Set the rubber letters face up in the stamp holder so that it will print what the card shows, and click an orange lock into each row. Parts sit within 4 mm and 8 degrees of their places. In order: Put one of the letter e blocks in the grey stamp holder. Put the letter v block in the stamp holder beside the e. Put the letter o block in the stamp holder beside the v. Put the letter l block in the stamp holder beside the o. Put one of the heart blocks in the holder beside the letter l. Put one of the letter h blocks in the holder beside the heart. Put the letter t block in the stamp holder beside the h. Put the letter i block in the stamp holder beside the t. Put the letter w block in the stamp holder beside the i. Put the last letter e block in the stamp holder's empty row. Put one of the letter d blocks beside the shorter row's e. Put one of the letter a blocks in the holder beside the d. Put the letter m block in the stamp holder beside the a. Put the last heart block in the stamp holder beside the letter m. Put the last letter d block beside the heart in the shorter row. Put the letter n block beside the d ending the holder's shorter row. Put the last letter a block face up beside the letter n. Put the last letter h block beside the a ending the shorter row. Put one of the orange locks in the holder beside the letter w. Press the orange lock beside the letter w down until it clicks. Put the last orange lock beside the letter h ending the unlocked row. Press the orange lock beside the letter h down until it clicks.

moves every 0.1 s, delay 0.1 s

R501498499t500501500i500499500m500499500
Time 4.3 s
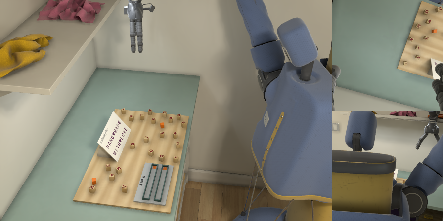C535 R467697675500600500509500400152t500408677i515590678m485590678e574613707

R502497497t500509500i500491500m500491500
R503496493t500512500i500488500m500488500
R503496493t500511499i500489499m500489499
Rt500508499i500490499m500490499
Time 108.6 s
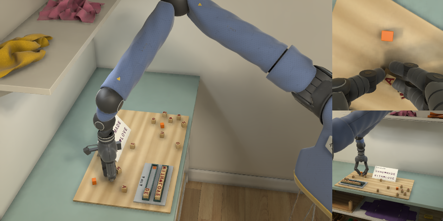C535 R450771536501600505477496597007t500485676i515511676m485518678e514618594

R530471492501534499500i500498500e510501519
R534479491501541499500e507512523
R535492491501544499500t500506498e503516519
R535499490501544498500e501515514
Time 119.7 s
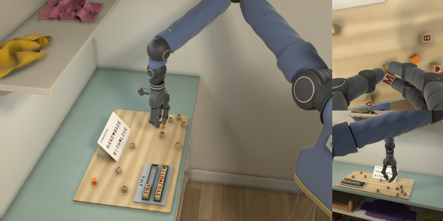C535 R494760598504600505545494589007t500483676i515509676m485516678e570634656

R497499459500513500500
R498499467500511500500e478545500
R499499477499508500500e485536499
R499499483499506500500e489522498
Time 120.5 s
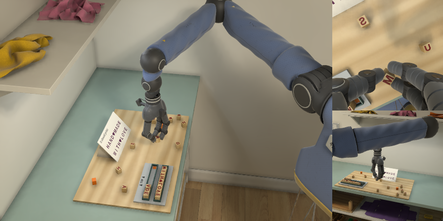C535 R492761577507600504565492575007t500483676i515509676m485516678e555647652

R499498484499505501500e491479488
R499498483499505500500e490479487
R499498475499508500500e483469477
R497499465500512500500e476465469
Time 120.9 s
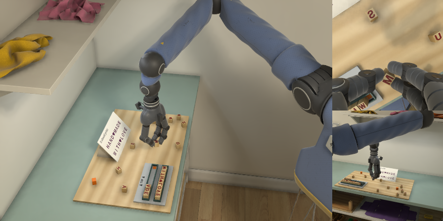C535 R491761569507600504572493569007t500483676i515509676m485515678e548634643

R497498460500513500500e474475469
R496498456499515500500
R495498451498517500500
R495499447498518500500
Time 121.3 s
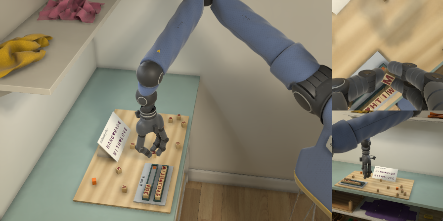C535 R489761550508600503586492551007t500483676i515509676m485515678e535623627

R495499448499518500500
R496501455499515499500
R498509469499510500500
R499516482498505500500
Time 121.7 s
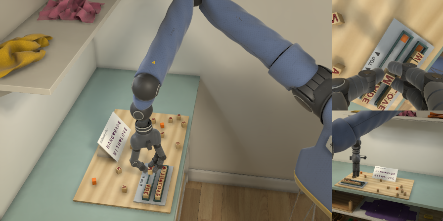C535 R487763531509600501594491531007t500483676i515509676m485515678e524619611

R500515491
R500510494499501501500
R500504496
hold
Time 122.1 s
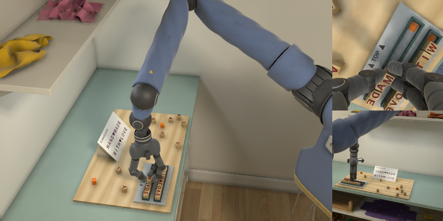C535 R486769528509600500595492530007t500483676i515509676m485515678e521621608

hold
hold
hold
R501499498500498499500
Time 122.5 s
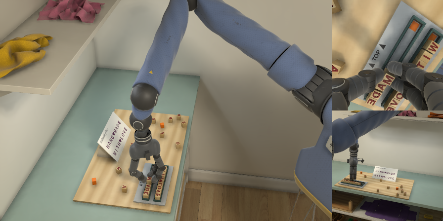C535 R486768528509600500595492530007t500483676i515509676m485515678e521621608

R501500497499497498500
R501502496
R501503497
R501503497
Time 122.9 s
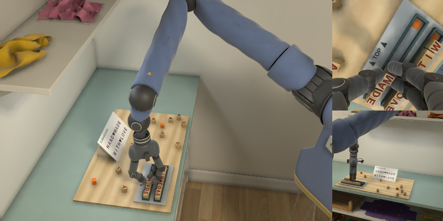C535 R486770527511599499594490532007t500483676i515509676m485515678e520622607

R501502497
hold
R501499499
hold
hold
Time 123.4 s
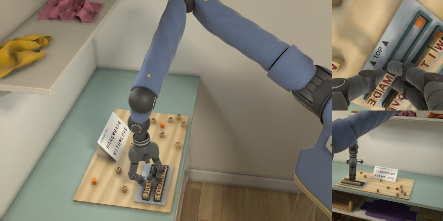C535 R486771526510599499594490532007t500483676i515509676m485515678e519622606

Rt500505499m500492497
Rt500502499m500497499
Rt500499500i500501500m500501500
Rt500498500i500502500m500502500
Rt500498500i500503500m500502500
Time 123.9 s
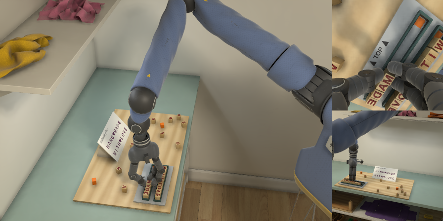C535 R486771526510599499594490532009t500482676i515509676m485517679e519622606

hold
hold
Ri500504501m500501500
R501497500i500506501e499505502
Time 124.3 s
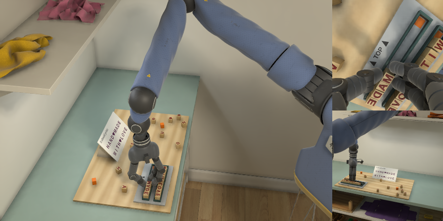C535 R486771526510599499594490532012t500480676i515512676m485518679e519622606

R502492500i500506501
R502485500t500497500i500507501m500503499
R502479501501499500500i500505501
R502478504501498500500m500502500
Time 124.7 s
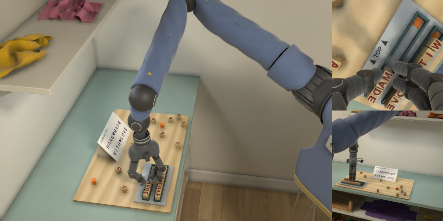C535 R486767526510599499594490532019t500479676i515520677m485520678e521620608

R504485516500493501500
R507494531500488501500
R510498545500482501500
R512498554501478501500e530513543
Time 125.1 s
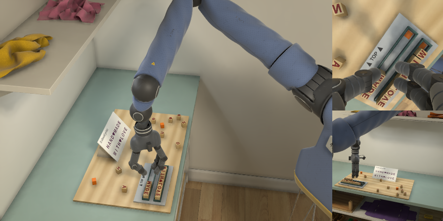C535 R488762536509600500589492545022t500477676i515521678m485522678e530620619

R511498553501478501500
R510498546501481501500
R509498541501483501500
R508498538501484501500
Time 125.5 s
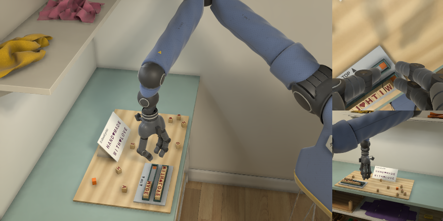C535 R492762558507600502571493570022t500477676i515521678m485522678e544627637

R507499534501486501500
R507499531502487500500e520506518
R507498530502488500500e517489507
R507498530501488501500e519473501
